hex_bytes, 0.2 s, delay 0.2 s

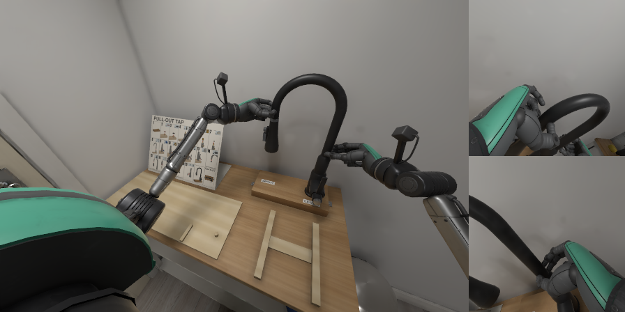R 300 307 418, -65 41 64, 70 0 71, 18, tips 20 29 124, 22 64 124, 6 62 124, -10 41 62, -21 40 56. L 135 189 502, 94 17 -30, -31 1 -95, 24, tips 19 -20 106, 16 -75 107, 6 -43 74, -10 -40 66, -21 -39 59. Base. Head 32 31. Camera 1339, -3 59 81, 100 5 0

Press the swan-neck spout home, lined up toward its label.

7FF7F87FC7C9804814F788008008008008008008008008008008008008008008007FF7D87FA800800800E607F48137FD800800800800800800800800800800800800800800800800800
